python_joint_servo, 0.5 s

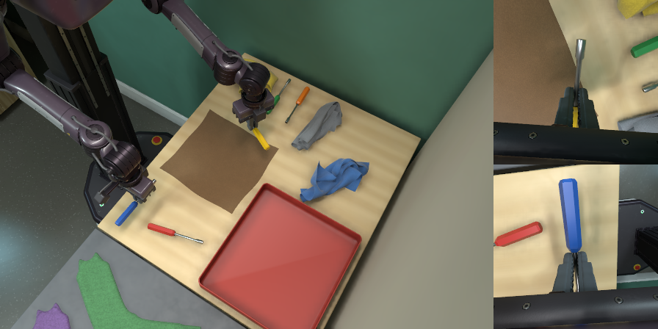R joints -26 0 0 104 2 -78 -92, 305 -232 864, 0 -1 -100, -100 2 0, 6. L joints 1 -4 -15 80 25 -81 -38, 442 135 869, 1 0 -100, 48 88 1, 6. Torso joints 946. Base. Camera 799 -510 1957, -24 42 -88, 85 53 2
right.servo_j([-0.457, -0.004, 0.008, 1.817, 0.041, -1.359, -1.603])
right.gripper.move(0.006)
left.servo_j([0.023, -0.069, -0.265, 1.396, 0.438, -1.415, -0.670])
left.gripper.move(0.006)
torso.move(0.946)
base.move(0.000, 0.000, 0.000)

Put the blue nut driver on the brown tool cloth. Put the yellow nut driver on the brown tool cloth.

right.servo_j([-0.423, 0.003, -0.006, 1.819, 0.041, -1.396, -1.597])
right.gripper.move(0.000)
left.servo_j([0.047, -0.056, -0.365, 1.377, 0.301, -1.429, -0.794])
left.gripper.move(0.000)
